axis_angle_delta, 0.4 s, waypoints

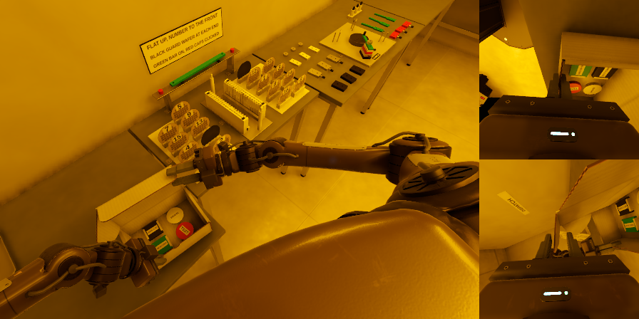R 468 -25 248, 27 95 -14, -30 -5 -95, 30. L 341 104 66, 6 -34 -94, 99 16 1, 3. Base. Camera 115 -34 797, 49 -26 -83, -47 -88 0

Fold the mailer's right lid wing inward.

right position: 0.3 0.1 0.3; rotation: -0.17 0.98 -0.01 4.8
left position: -0.2 0.1 -0.7; rotation: 0.76 0.65 0.04 0.3; gripper: 0.0
base: 0.0 0.0 0.0
